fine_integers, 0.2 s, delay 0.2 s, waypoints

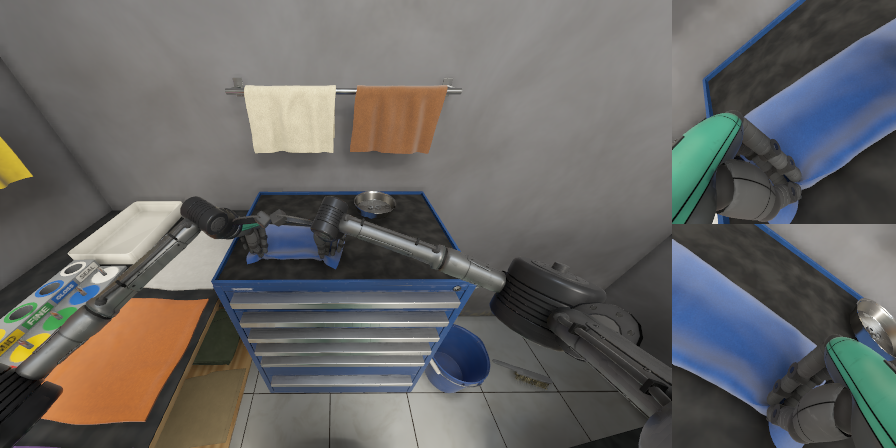R 537 36 145, 1 8 -100, 100 -6 1, 0, tips 16 40 125, 22 52 126, 5 50 125, -13 47 122, -28 49 109. L 545 205 142, 0 -9 -100, -100 8 -1, 0, tips 15 -38 125, 22 -52 126, 5 -51 125, -12 -47 122, -27 -49 109. Base. Head 0 36. Camera 101 0 579, 79 0 -61, 0 -100 0
53712,3558,14509,-22489,-21165,-998,0,1615,3971,12492,2217,5211,12594,452,5000,12485,-1256,4691,12203,-2808,4926,10947,54516,20532,14233,20878,-22664,960,0,1538,-3802,12511,2237,-5189,12600,474,-5124,12501,-1250,-4692,12173,-2714,-4935,10943,0,0,0,-11,6294

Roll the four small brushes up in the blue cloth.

52110,3480,14163,-22232,-21437,-1001,0,1764,6333,11470,2002,3875,12038,478,4546,12245,-1254,4722,12200,-2796,5012,10946,52520,20539,13983,21163,-22408,970,0,1792,-6238,11436,1999,-3857,12039,492,-4550,12218,-1248,-4757,12169,-2708,-4931,10943,-21,1,1,-31,6291
